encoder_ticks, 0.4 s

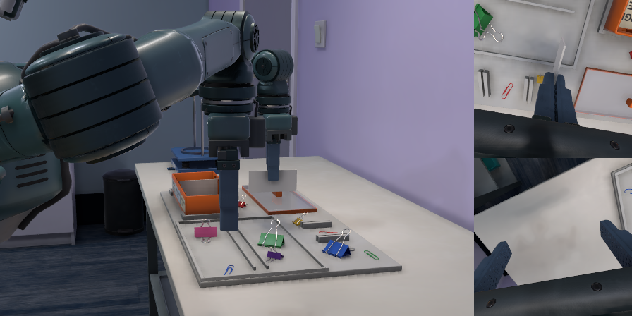R joints 109 40 -88 111 -71 98 -107, 393 -136 958, 0 0 -100, 0 100 0, 110. L joints 115 51 -111 93 105 -89 46, 490 288 911, 1 0 -100, -13 99 0, 1. Torso joints 263. Base. Camera 377 -887 1157, 4 98 -18, 100 -4 0
3283,2505,1051,3312,1236,3161,825,110,3359,2631,788,3103,3245,1040,2567,1,263,0,0,2048

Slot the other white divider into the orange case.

3283,2505,1051,3312,1236,3162,826,110,3407,2837,788,3255,3204,979,2553,0,263,0,0,2048
